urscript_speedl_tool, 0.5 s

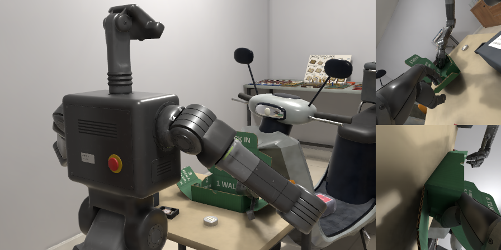R 219 600 1444, 50 53 68, -80 0 59, 0, tips 11 40 123, 23 52 125, 6 51 124, -10 43 56, -22 42 51. L -90 528 1607, 46 87 -15, -67 46 59, 31, tips 15 -24 125, 24 -70 126, 6 -70 125, -10 -40 66, -21 -40 59. Base. Camera 1407, -1 22 98, 100 4 0

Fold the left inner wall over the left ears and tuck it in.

speedl(in_tool([0.000, 0.001, 0.000, 0.00, 0.00, 0.00]), a=5) # right
rq_move(255) # right
set_thumb([0.000, 0.000, 0.000]) # right
set_index([0.000, 0.000, 0.000]) # right
set_middle([0.000, 0.000, 0.000]) # right
set_ring([0.000, 0.000, 0.000]) # right
set_little([0.000, 0.000, 0.000]) # right
speedl(in_tool([0.002, -0.097, 0.081, 0.34, 0.01, 0.01]), a=5) # left
rq_move(96) # left
set_thumb([0.000, 0.015, 0.000]) # left
set_index([0.000, -0.015, 0.000]) # left
set_middle([0.000, -0.016, 0.000]) # left
set_ring([0.000, 0.000, 0.000]) # left
set_little([0.000, 0.000, 0.000]) # left
set_base([0.000, 0.000, 0.000])
